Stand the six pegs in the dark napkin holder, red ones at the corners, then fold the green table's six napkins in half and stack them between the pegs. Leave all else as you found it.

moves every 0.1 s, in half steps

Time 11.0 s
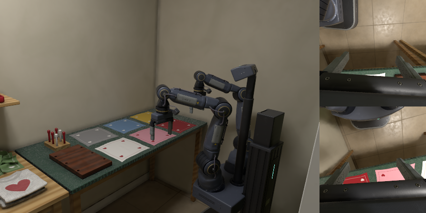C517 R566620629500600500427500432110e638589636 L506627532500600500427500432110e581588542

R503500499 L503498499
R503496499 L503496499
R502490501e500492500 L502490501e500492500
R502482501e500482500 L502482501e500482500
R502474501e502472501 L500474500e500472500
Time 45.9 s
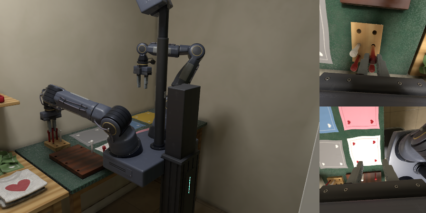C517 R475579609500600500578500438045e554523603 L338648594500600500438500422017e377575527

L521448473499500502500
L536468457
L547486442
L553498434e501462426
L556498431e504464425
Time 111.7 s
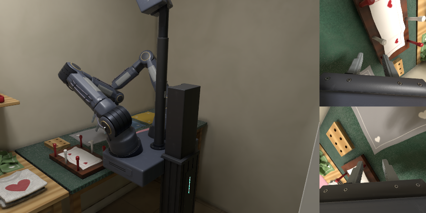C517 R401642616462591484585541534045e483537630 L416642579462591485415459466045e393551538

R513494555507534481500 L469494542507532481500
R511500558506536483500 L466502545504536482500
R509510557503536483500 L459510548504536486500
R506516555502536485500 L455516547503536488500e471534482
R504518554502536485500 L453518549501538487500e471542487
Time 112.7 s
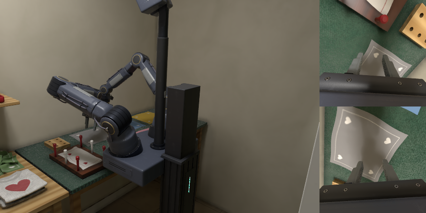C517 R404648643484599503596516477045e471540624 L394648604484599503404484522045e381566531

R503518544497536486500 L456518560496538488500
R503516542496536488500e468534502 L458516561496538488500
R504516540495538490500 L458516564495538490500
R502520539493538489500 L455518566495536490500
R500530538495532490500 L458530564495534492500
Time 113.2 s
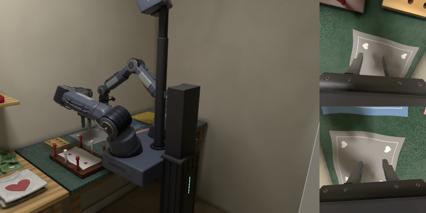C517 R404653654496600502584504447045e464548625 L383653620496600501415496553045e383579542

R494546536495528492500 L460546558497530493500
R489566529498522496500 L464566546498522496500e533576560
R486578522498516499500 L471578536500516500500
R490572513500508500500 L482574522
R496558507502504501500 L491558511501504503500
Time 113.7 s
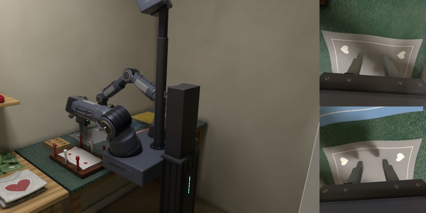C517 R401671661500600500574499432045e457564629 L374671632501600499426501567045e391596557

R499534502 L496536502
R501522498 L501524498
R501512498 L501512498502500501500
hold
hold
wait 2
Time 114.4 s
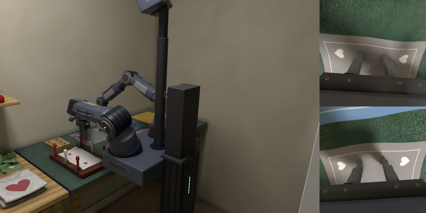C517 R401675661500600500573500432045e455568630 L373675632500600500426500568045e392599558

hold
R501500498 L504500498
R501502498 L507502497
R501506498 L505506496
R501506498 L502506497
R501506498 L501506498
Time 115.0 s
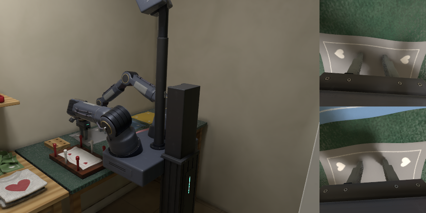C517 R401676661500600500573500432045e455569630 L374677632500600500426500568045e392599558

R501504498 L501506498
R503506499
R503508499
L501504498
R501506498500500500495 L501504498500500500495
hold
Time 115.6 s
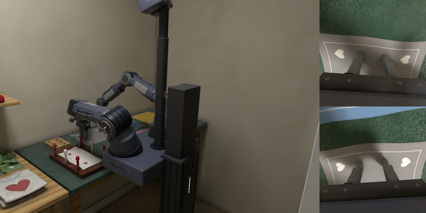C517 R401677661500600500573500432045e455570630 L374677632500600500426500568045e392600558

hold
R503504499
hold
hold
R503504499500500500494 L501504498500500500495
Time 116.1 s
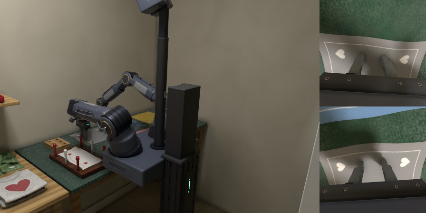C517 R401677661500600500573500432036e455569631 L374677632500600500426500568036e392600558

hold
R501504498500500500495 L501504498500500500494
hold
R503506499500500500494 L502504497500500500494
hold
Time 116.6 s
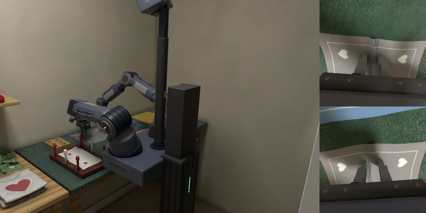C517 R401677661500600500573500432026e455570631 L374677632500600500426500568025e392600558

R503504499500500500494 L502504497500500500495
hold
R503504499500500500495 L501506498500500500494
hold
R503506499500500500494 L501504498500500500494
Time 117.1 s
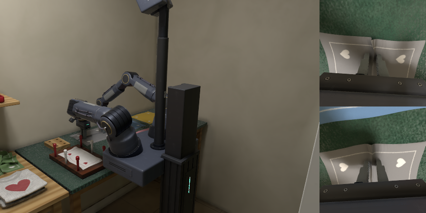C517 R401677661500600500573500432011e455570631 L374677632500600500426500568011e392600558

hold
R501504498500500500497 L501504498500500500497
hold
R503506499500500500497
L502506497
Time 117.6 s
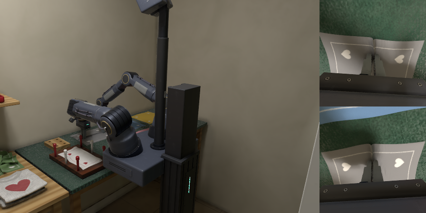C517 R401677661500600500573500432002e455570631 L374677632500600500426500568006e392600558

R504504498 L502504497500500500495
hold
hold
R504506498
L502506497
hold
hold
R504504498 L502504497
hold
R504506498
L502506497
hold
hold
R504504498
L502504497
R504506498
hold
L502506497
hold
hold
hold
L502504497
R504504498
hold
R504506498 L502506497
hold
hold
L502504497
hold
L502506497
R504504498
hold
hold
R504506498 L502504497
hold
hold
L502506497
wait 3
L502504497
R504504498
hold
R504506498 L502506497
hold
hold
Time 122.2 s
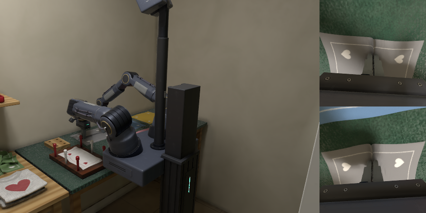C517 R401677661500600500573500432002e455569631 L374677632500600500426500568002e392599558

hold
L502504497
hold
R504504498 L502506497
hold
hold
R504506498 L502504497
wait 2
R504496498 L502496497
R504486498501500498500 L502486497
R501470498 L501470498
R501456498 L501456498
R501448498 L501448498500502500500
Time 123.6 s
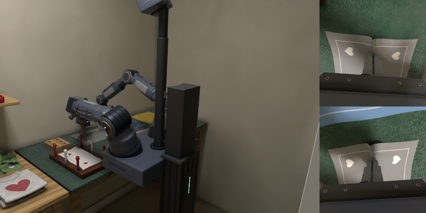C517 R401671661500600500573500432002e456566630 L374670632500600500426500568002e391596557

R502446497 L503444499
R501442498 L503442499
R501440498 L503442499
R501442498 L501442498
R502442497 L501442498
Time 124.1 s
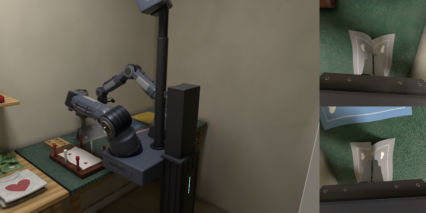C517 R401656661500600500573500432002e459557628 L374656632500600500427500568002e391588556

R500440496500498500500 L503440495e500480500
R502440492500496500500 L504438490500498500500
R503438488500494500500 L510438480500492500500
R504434482500490500500 L515436472500488500500
R505434473500486500500 L521436461498486499500
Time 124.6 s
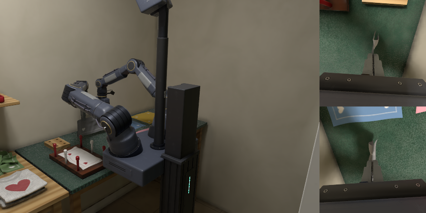C517 R401641659500600500577500436002e464549625 L376641628500600500423500564002e389579552

R507436469500484500500 L525434456498484499500
R508444472501484498500 L523442458500484500500
R505454477501486498500 L519454465500488500500
R504466482500490500500 L514466473498490499500
R503476488500494500500 L512476481498494499500e496492488
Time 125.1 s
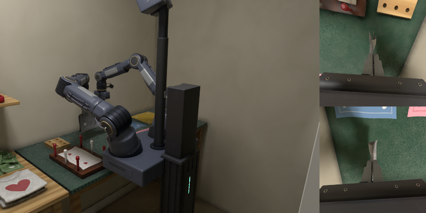C517 R403629653500600501584500445002e469541622 L381629620500600499416500555002e386568542

R503486495 L508486491
R502494497
hold
hold
hold
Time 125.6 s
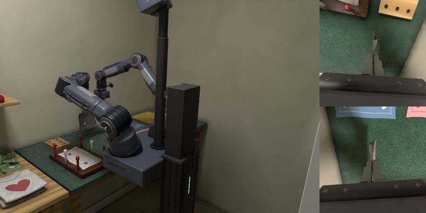C517 R403628652501600501584500446002e469540621 L381627619500600499416501555002e386568541

hold
hold
hold
hold
hold
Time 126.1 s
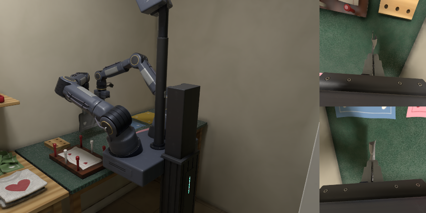C517 R403628652501600501584500446002e469540621 L381628619500600499416501555002e386568541

hold
R502492489499494502500 L509492485502494501500
R503482480499486502500 L516482470502486501500
R502470466500480500500 L527470453502480501500
R503464457500474500500 L534464441500474500500
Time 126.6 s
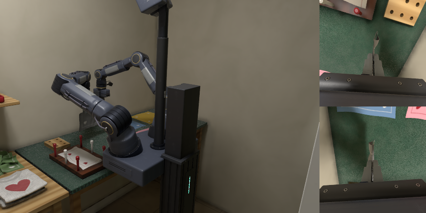C517 R403624648500600500589500455002e471538620 L385624613499600500411499546002e385564536

R499458448500468500500 L541460429500468500500e493458435
R500460443500466500500 L543462423499466497500
R495470440500464500500 L540472424499464497500
R488482439497464501500 L536482426498462499500
R484492438497464501500 L534492429500464500500
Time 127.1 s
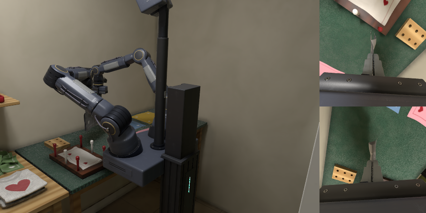C517 R401617633500600499599500484002e474533616 L395617594499600500401499516002e385552518

R482496437500464500500 L533496431500464500500e507470439
R483496436500464500500 L530498432499464497500
R481496432500464500500 L530496432498464499500
R483498433500466500500e482500475 L533496436500464500500
R483498428502464501500 L533496436500464500500
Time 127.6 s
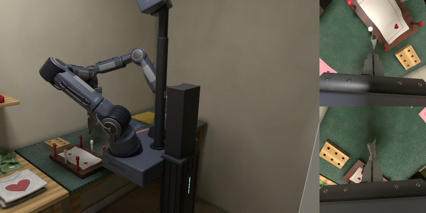C517 R396616617500600500599500516002e471533611 L402616577499600501401499484002e389543503

R483496428501464503500 L531498439498464499500
R482496430499464502500 L529498441498464499500
R483496428500464500500 L530498443500464500500e537470452
R483496424500464500500 L530496443501464498500
R486496423500466500500 L529496445500466500500
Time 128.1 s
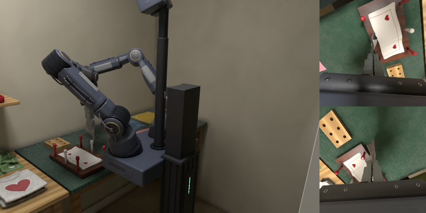C517 R391615598500600500589500546002e467533605 L410616563500600501411500454002e399534490

R484498420500464500500 L529496445500464500500
R481498420499466502500 L520498444498466499500
R475500414499468502500 L511500441499468497500
R466502414500472500500 L494502438500472500500e577468456
R457504413500476500500 L482504435500476500500e591464467
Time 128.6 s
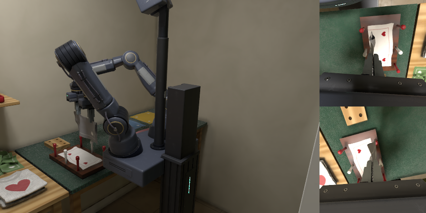C517 R384616576500600500572500569002e459537597 L412616548500600501428500431002e417524478

R452504410499478502500 L476506431498478499500e612458487
R455508413499480502500 L476510436500480500500e620456515
R463522430500484500500 L477522446499484502500
R472538450500490500500 L481536458499490502500
R477554465 L482552468e440524472
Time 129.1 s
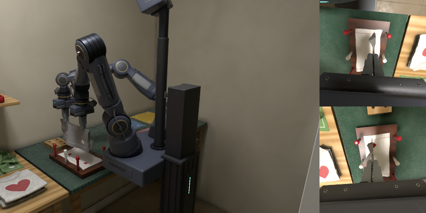C517 R374622558501600499562500578002e448549584 L405623534500600500438500422002e436517478

R482558475 L484556476500498500500e417538463
R485556479501500503500 L487556480
R487552480 L488552481
R489540484 L489542484
R492534486 L491532485
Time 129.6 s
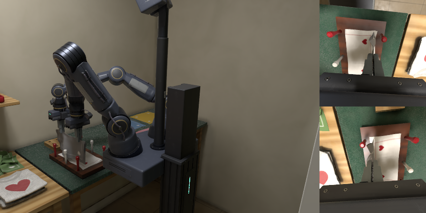C517 R370635553500600500562500578002e442557579 L401636529500600500438500422002e419526472

R493522489 L493522489
R496516491 L498516492
R499506497
L503502499
hold
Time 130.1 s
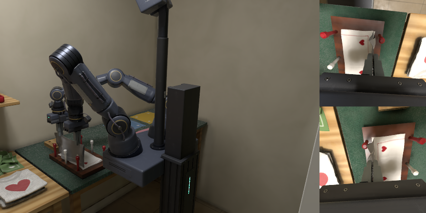C517 R369638552500600500562500578002e441561578 L400639527500600500438500422002e415528471

hold
hold
hold
hold
R503498502
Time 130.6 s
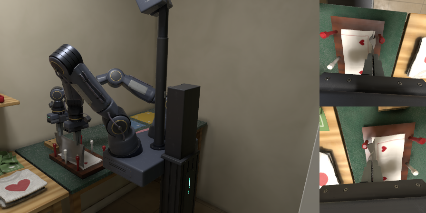C517 R369638552500600500562500578002e441560578 L400639527500600500438500422002e415528471

hold
hold
hold
hold
R503506499 L502504501
R503514502 L503512502
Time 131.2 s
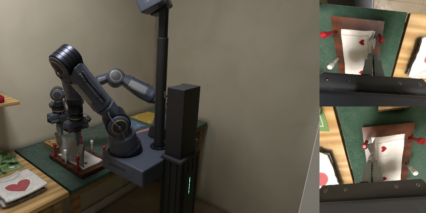C517 R369638552500600500562501578002e441561578 L400639527500600500438500422002e415528471

R506522506496500502500 L506520506496500502500
R510526511492500505500 L508524510491502506500
R514528516487500510500 L514526516487502510500
R518530520484500514500 L519526519483500513500
R521526523482500515500 L521526523482500515500
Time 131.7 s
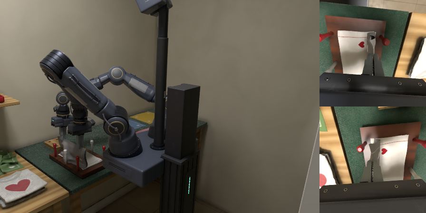C517 R371646555493599492562511578002e443557586 L402646530494599492438490422002e402534478

R523526524482500515500 L521524523481500516500
R522526525482500515500 L521524523483500516500e440544585
R520524524482500515500 L523524524483500516500e445548593
R521524523482500515500 L522526525482500515500
R522524525482500515500 L522526525482500515500
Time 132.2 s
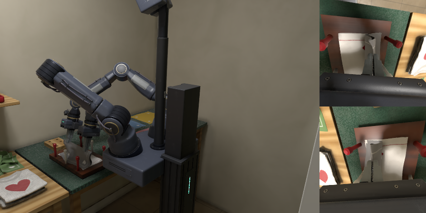C517 R376653561481595476559531574002e447554602 L407653536481595476440470426002e387545501

R524526526481500516500 L523526524481500516500
R522524525481500516500 L521522523481500516500
R521522523481500516500 L523522524481500516500
R522524525481500516500 L523524524481500516500
R522524525481500516500 L523522524480500518500
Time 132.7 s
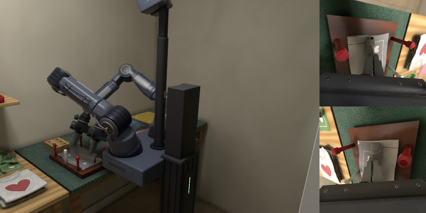C517 R380659567470587462554549568002e453559620 L412659542469587462445451432002e385557530

R521522523478500517500 L521520523478500517500
R520518521478500517500 L520518521478500517500
R516512517481500516500 L517514518481500516500e526546572
R512506512485500512500 L512508512485500512500
R507504507489500510500 L509506505490500508500
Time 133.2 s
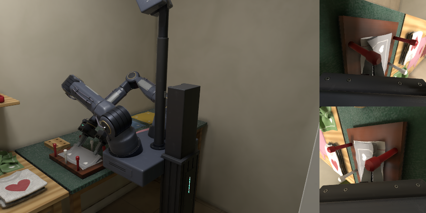C517 R385664572458573447546568557002e461573639 L416664548457573446454431443002e392568550

R505502503 L505502503
L504500500499500502500
hold
hold
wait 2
L500500500
